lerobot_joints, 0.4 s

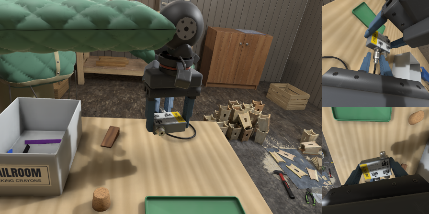R joints 95 24 -88 79 -88 94 82, 911 -40 107, 3 -2 -100, -45 -89 0, 75. L joints 63 33 -54 107 60 -63 -132, 860 -8 104, 52 -62 -60, -41 -79 46, 25. Torso joints 521. Camera 1194 -400 372, -58 68 -44, 72 69 10
{"right_j1.pos": 95.4, "right_j2.pos": 23.6, "right_j3.pos": -88.1, "right_j4.pos": 78.6, "right_j5.pos": -88.4, "right_j6.pos": 94.4, "right_j7.pos": 81.8, "right_grip.pos": 68, "left_j1.pos": 62.8, "left_j2.pos": 32.5, "left_j3.pos": -53.6, "left_j4.pos": 106.6, "left_j5.pos": 60.4, "left_j6.pos": -62.6, "left_j7.pos": -132.2, "left_grip.pos": 23, "t1.pos": 521.0}

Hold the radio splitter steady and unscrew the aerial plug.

{"right_j1.pos": 95.4, "right_j2.pos": 23.6, "right_j3.pos": -88.0, "right_j4.pos": 78.4, "right_j5.pos": -88.3, "right_j6.pos": 94.4, "right_j7.pos": 81.7, "right_grip.pos": 56, "left_j1.pos": 77.6, "left_j2.pos": 29.3, "left_j3.pos": -74.5, "left_j4.pos": 110.2, "left_j5.pos": 31.9, "left_j6.pos": -84.9, "left_j7.pos": -143.2, "left_grip.pos": 23, "t1.pos": 520.9}
